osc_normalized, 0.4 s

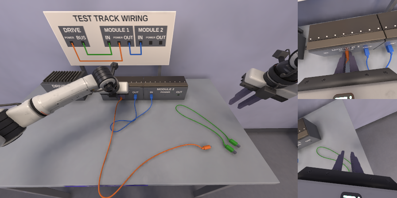R 509 -352 141, 31 2 -95, -43 -89 -16, 26. L 611 190 55, 53 4 -85, 7 -100 0, 13. Base. Head 3 45. Camera 152 5 499, 71 4 -70, 6 -100 0

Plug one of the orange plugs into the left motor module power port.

[0.000, 0.000, 0.000, 0.000, 0.000, 0.000, 0.60, -0.011, 0.001, -0.001, 0.000, 0.000, 0.000, 0.61, 0.002, 0.000, -0.001, 0.000, 0.000]
